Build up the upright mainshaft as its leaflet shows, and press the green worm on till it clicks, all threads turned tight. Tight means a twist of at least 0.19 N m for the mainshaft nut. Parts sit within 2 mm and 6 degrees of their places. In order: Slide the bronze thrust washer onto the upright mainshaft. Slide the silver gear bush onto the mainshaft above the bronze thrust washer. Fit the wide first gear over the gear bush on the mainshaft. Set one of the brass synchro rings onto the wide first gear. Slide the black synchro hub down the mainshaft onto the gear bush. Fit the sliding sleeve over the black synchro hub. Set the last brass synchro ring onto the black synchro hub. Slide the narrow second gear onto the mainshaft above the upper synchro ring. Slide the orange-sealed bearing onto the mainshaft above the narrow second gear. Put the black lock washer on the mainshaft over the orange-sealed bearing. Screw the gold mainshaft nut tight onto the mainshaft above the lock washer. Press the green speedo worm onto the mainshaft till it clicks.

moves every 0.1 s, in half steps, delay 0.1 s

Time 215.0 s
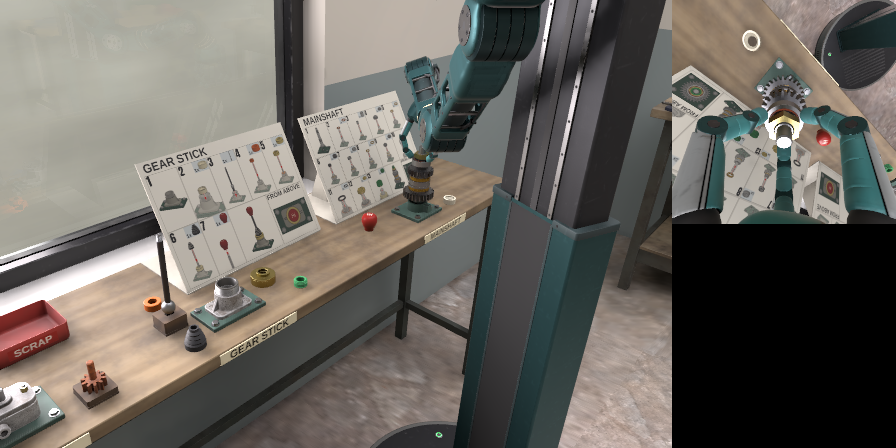C528 R566643626499600500448500414045t500469652i527515652m473516653e562601547

hold
Rt500505500i496498500m505497500
hold
Rt500505500i496498500m505497500
Rt500500499i496498500m500500499
R500500500t500505498i494497498m507496497
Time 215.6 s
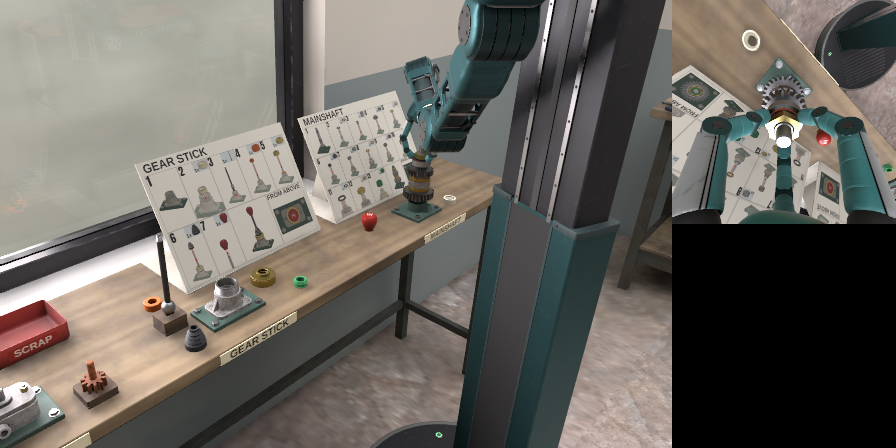C528 R566643626499600500448499414038t500473652i523513653m476514653e562601547

Rt500514495i485491493m518490492
Rt500517493i481489490m522487489
Rm521488490
Rt500516493i481489490m522487489
Rt500518492i478488488m524486487
R500498500500510500500t500520491i476486486m527484485
R500498500500530500500t500521490i475486485m528484484
R500498500500552500500
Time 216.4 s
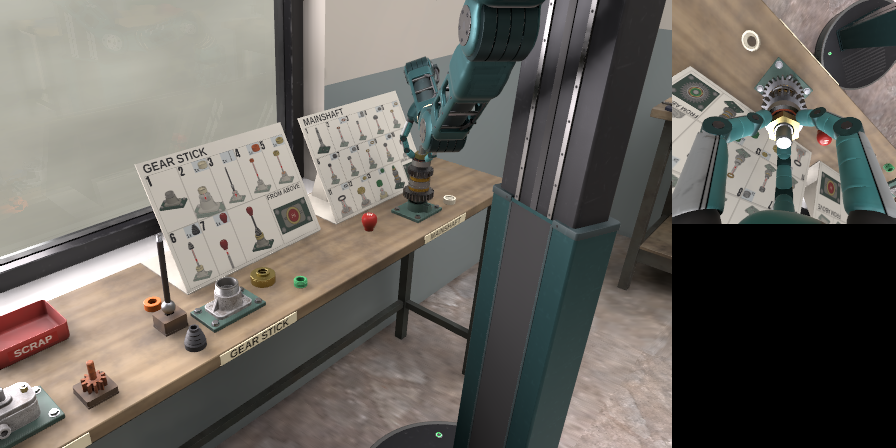C528 R566643626499600500444499417035t500475652i522513652m477514652e562600548

R498498501500570500500t500518492i478488488m525485486
R500498500499578498500t500519491i476487486m525485485
R500498500499582498500t500513495i483490492m517490491
R502498499500584497500t500514494i481489491m519489491
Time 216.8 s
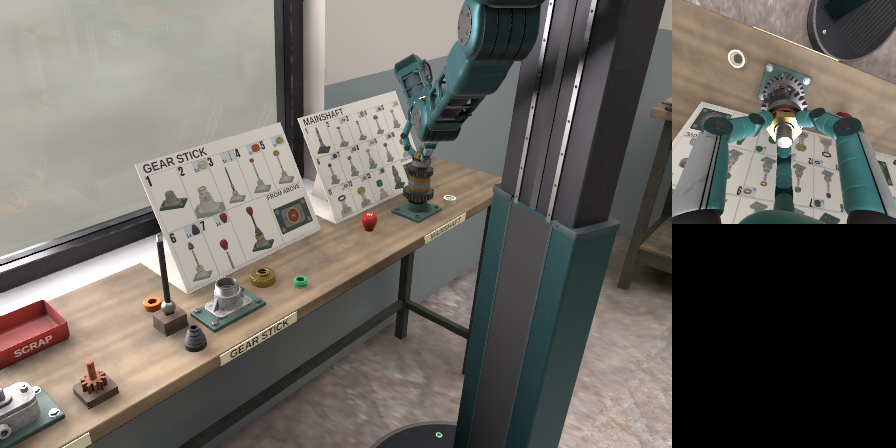C528 R565644626499600500411499455030t500477651i520512651m480512651e558593554

R500498500502586499500t500517493i479488489m521488489
R500498500500578500500t500519491i477487486m524486486
R501498502500566500500
R500500500500500500500i476486486m524486486
